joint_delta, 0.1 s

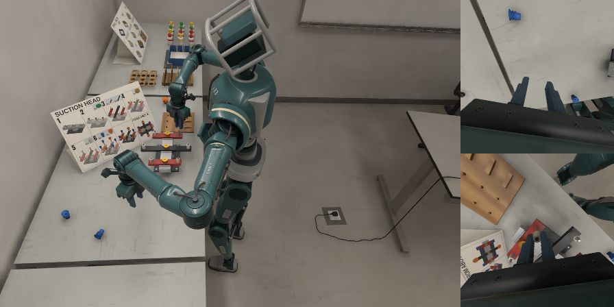R joints 76 32 -93 123 -106 88 23, 327 -76 990, 1 0 -100, -93 37 -1, 14. L joints 112 94 -118 122 -94 86 -161, 321 412 1040, 0 0 -100, -16 -99 0, 34. Torso joints 506. Base. Camera -84 974 1970, 9 -69 -72, -97 -21 7

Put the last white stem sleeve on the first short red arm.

R496498497496495497499496 B500500500
